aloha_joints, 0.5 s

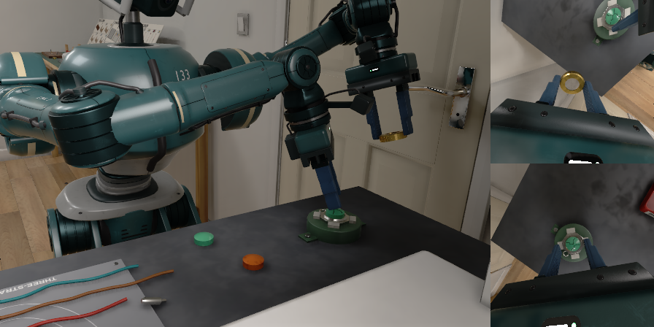R joints 93 -8 -78 80 -102 86 40, 433 180 65, 24 27 -93, 73 -68 0, 44. L joints -19 119 41 116 107 -82 152, 417 320 152, 32 8 -94, -89 -30 -33, 45. Torso joints 247. Base. Camera 910 -293 336, -80 51 -32, 53 85 3
[-0.339, 2.082, 0.716, 2.031, 1.860, -1.439, 2.645, 0.40, 1.629, -0.137, -1.355, 1.395, -1.788, 1.503, 0.700, 0.40, 0.247, 0.000, 0.000, 0.000]

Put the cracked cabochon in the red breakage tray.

[-0.339, 2.081, 0.716, 2.031, 1.860, -1.440, 2.645, 0.35, 1.604, -0.150, -1.387, 1.371, -1.814, 1.474, 0.689, 0.37, 0.248, 0.000, 0.000, 0.000]
